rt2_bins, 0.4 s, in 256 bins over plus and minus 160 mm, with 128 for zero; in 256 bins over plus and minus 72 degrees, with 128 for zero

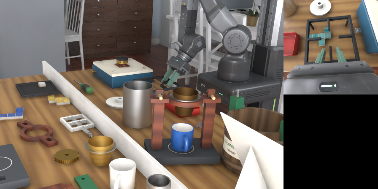R 349 -113 831, 62 0 -79, -1 -100 0, 36. Base. Camera 1314 1323 1403, -47 -81 -34, -87 49 4

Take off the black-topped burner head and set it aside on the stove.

0 125 128 148 128 128 128 163 128 128 128
